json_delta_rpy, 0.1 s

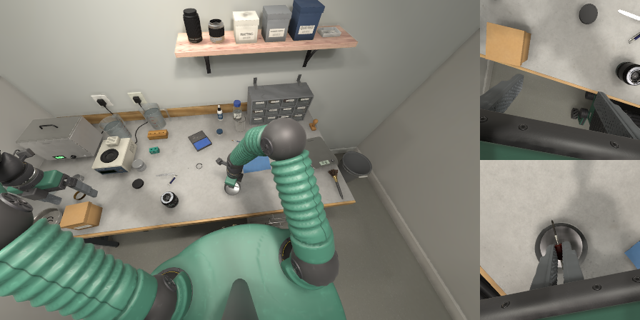R 446 -45 54, 6 10 -99, 86 -50 0, 10. L 420 522 289, 0 0 -100, 0 -100 0, 110. Camera 101 -13 848, 52 -12 -85, -22 -98 0

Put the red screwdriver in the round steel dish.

{"right": {"position": {"x": -0.2, "y": 0.1, "z": -2.2}, "grip": 0.07}}
